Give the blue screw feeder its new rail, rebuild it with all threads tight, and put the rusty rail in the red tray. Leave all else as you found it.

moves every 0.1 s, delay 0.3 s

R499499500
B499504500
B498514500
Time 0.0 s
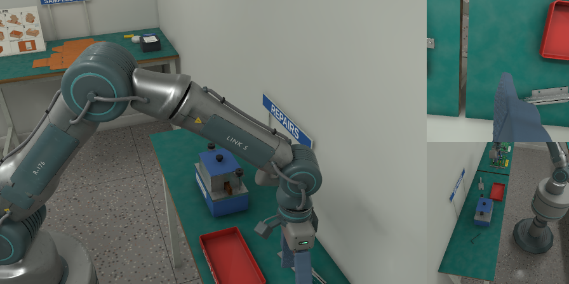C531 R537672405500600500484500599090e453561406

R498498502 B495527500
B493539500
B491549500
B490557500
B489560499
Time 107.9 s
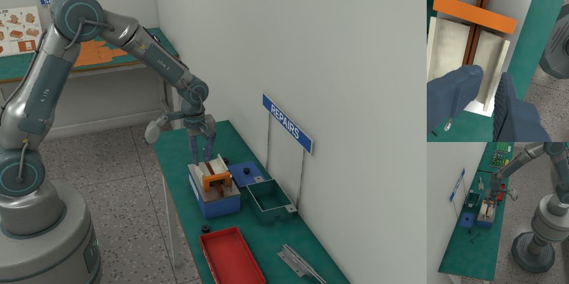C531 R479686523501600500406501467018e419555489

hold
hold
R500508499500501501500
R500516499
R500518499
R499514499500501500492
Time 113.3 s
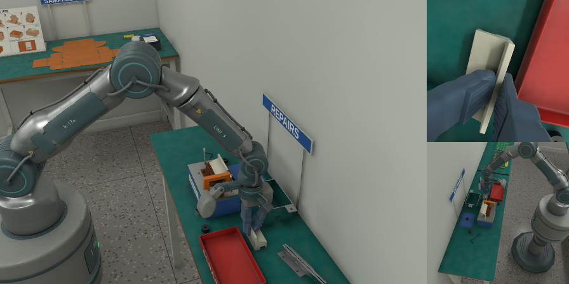C531 R519713475498600499405498468005e453581468

hold
hold
hold
R499498500500500500511
R499499500
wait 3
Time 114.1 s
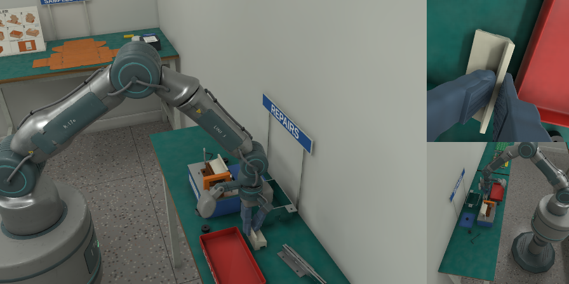C531 R519713475498600499405498468013e453581469

hold
R498497500
R498495500
R498486500
R499474500
R499458500
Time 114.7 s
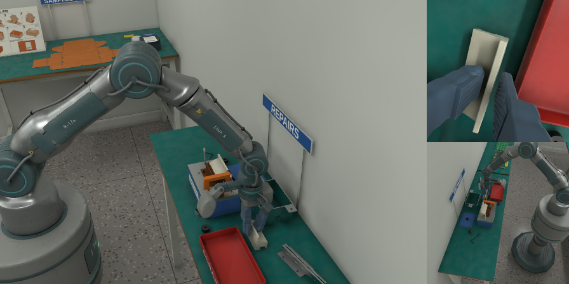C531 R519713475498600499405498468017e452581469

R498448502500502500500
R492449512500513500500
R485457523500525500503
R480471530500534500500
R479482533500537499505
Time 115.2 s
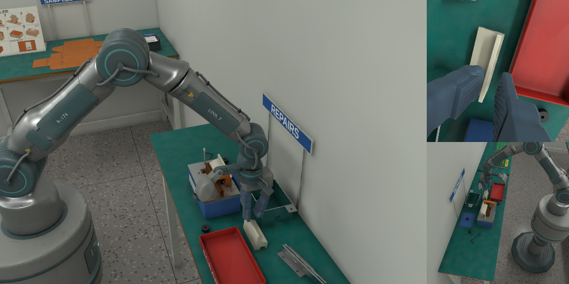C531 R518694475498600499404498472017e442569469

R478490534500538499500
R478493534501539500500
R478494533501539500500
R478494533500539500503
R478493533500538500500
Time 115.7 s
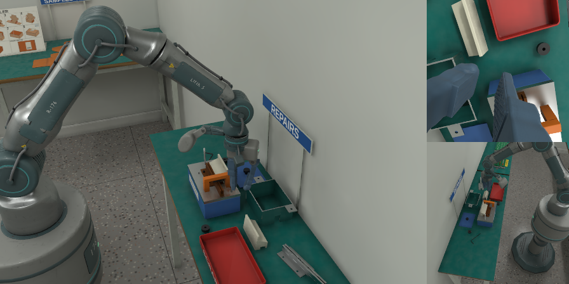C531 R508682493499600499407500537022e432561476

R479496532500537499500
R482509526500531500500
R487520519501522500500
R493516509501512500500
R497505502
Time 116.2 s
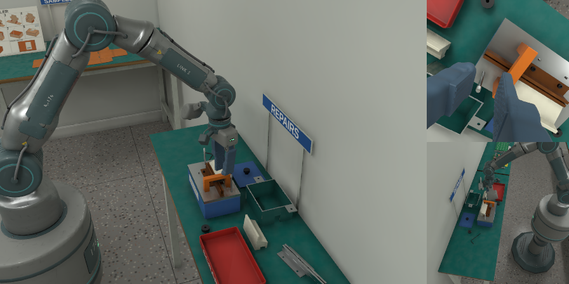C531 R497680511500600499454501589025e426558484

hold
hold
hold
hold
R500506499
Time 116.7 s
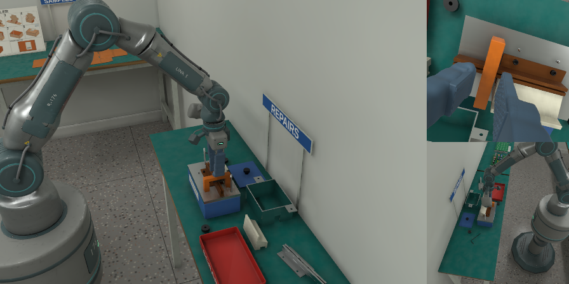C531 R494686515500600500468500595025e427560486

R500514499
R500516499
R500512499500500500494
R500506498
R499501497
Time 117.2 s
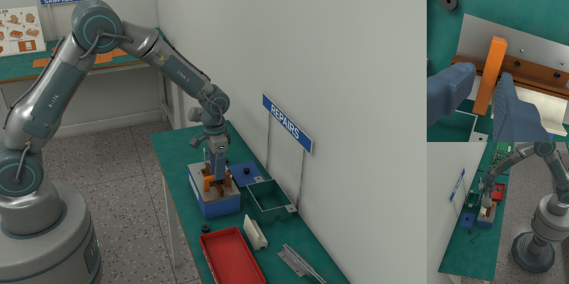C531 R495691514500600500468500595025e430562487

R499499497
hold
hold
R499499500500500500490
hold
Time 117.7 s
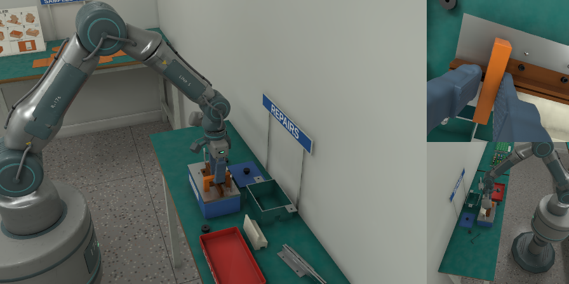C531 R495693514500600500468500595019e431563487

hold
hold
hold
hold
R499498499501500500493
hold
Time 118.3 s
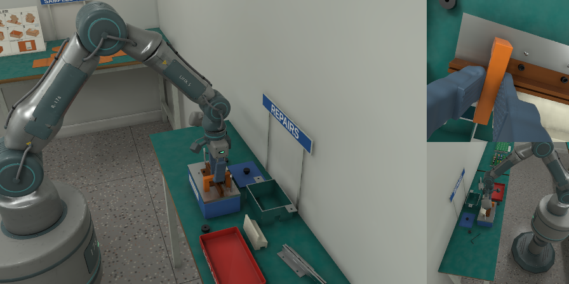C531 R495693514500600500468500595015e431563487

hold
R499499499
hold
R499489499
R499472499
R499456499
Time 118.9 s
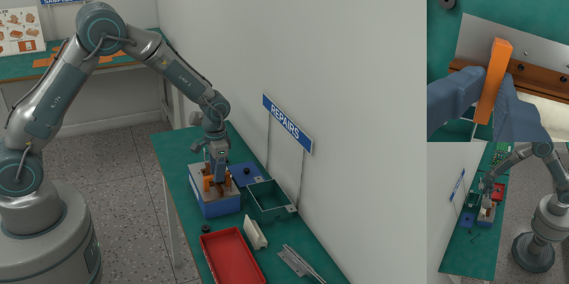C531 R495693514500600500468500595014e431563486

R499446499
R505444496
R513447490
R525458482
R537473474
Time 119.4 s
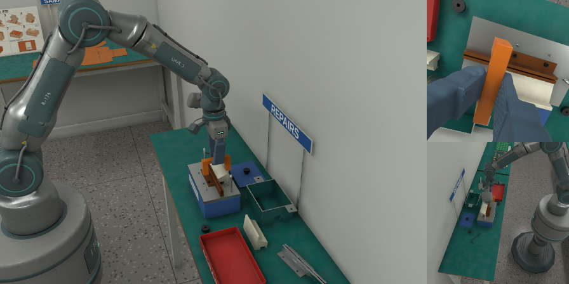C531 R495670513500600501468500595014e421555482

R545487469
R548496467501500500500
R547499467
R546499467
R545504468500500499500
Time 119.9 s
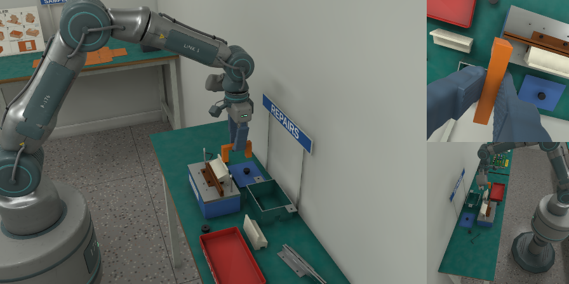C531 R516657500499600502468498595014e430559476

R544514470
R536528476
R524542484500500499500
R512551491
R503555497
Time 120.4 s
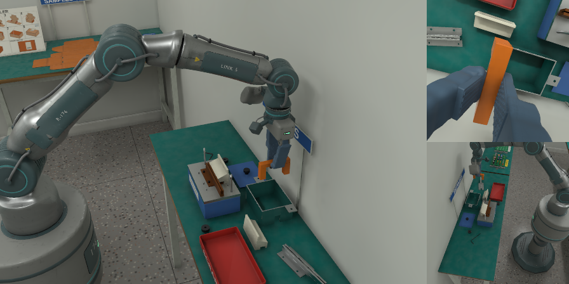C531 R541666482498600502468497595014e448576470

R499556500
R498556501
R498555501
R499553501
R499540500
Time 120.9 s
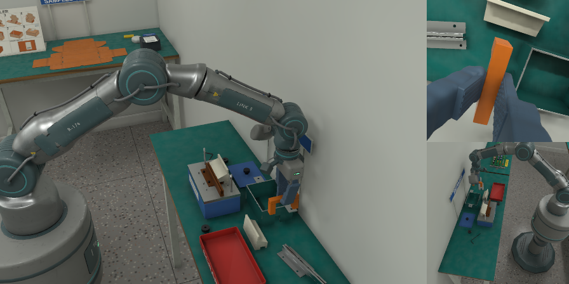C531 R543694481499600502468498595014e457589470

R498518500
R498501500
hold
hold
hold
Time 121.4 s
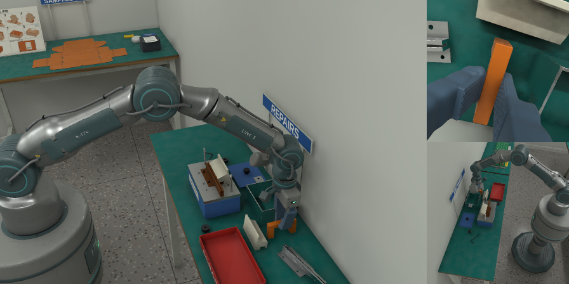C531 R543711481499600502468498595014e461597470

R500500500501501500500
R500501500
R499501500500500500500
R499501500
R499502500
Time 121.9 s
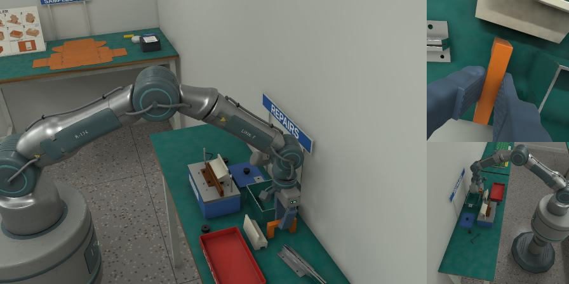C531 R543711481499600503469497595014e462597470

R499502500
R498502500
R498503500
R499499500
hold
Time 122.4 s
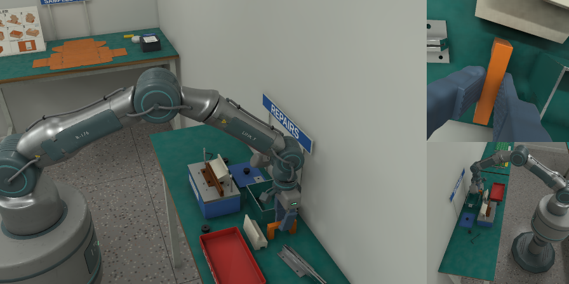C531 R543712481499600503469497595014e462598470

hold
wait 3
R498499500500500500511
hold
hold
R499498500
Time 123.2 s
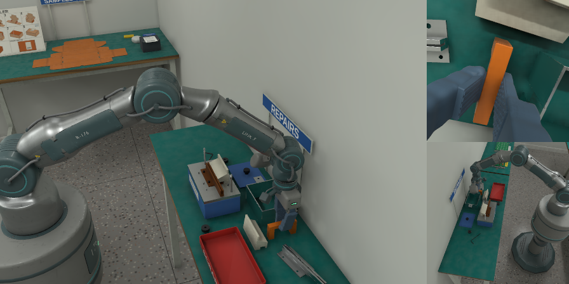C531 R543712481499600503469497595015e462598470

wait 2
R499498501
R499495501
R499486501
R498474500
R498459500
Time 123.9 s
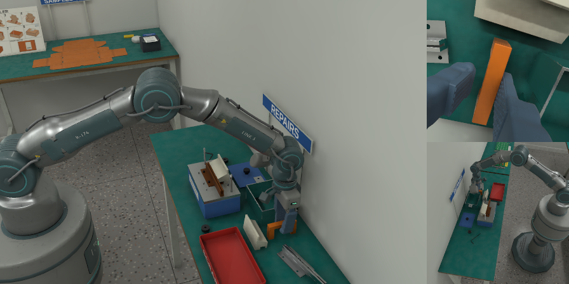C531 R543712481499600503469497595026e462598470

R497449501500501500500
R490447505500506500500
R479453511500513500500
R465467519499521501500
R456481525499527501497
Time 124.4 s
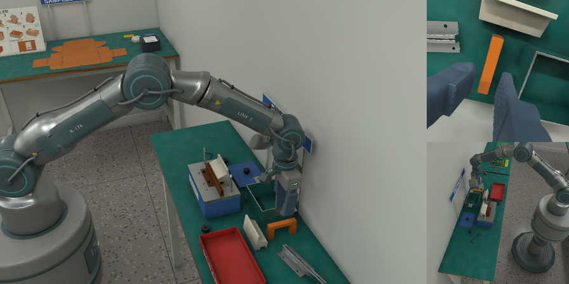C531 R541691482500600503472497596026e455585470

R452491528499530500500
R451495529500532500495
R453496532500533501500
R459496535500535501500
R470496540499536501500
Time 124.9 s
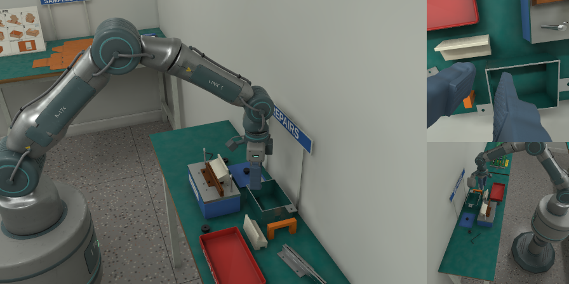C531 R519681496501600502522498597021e438566476

R479496544500537501497
R486496547500538501500
R488499545500536501500
R490511537500529501500
R492522526500521500500
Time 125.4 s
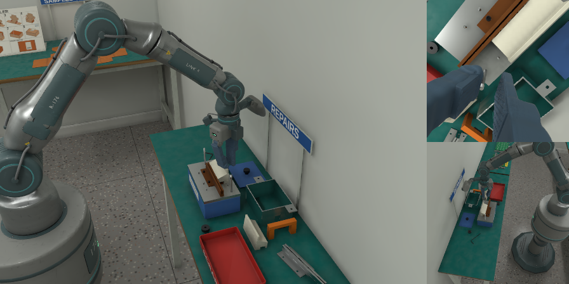C531 R504679519500600500579500561018e430562487

R497516513501511500500
R499504502501503500500
R499498498
hold
R499500499
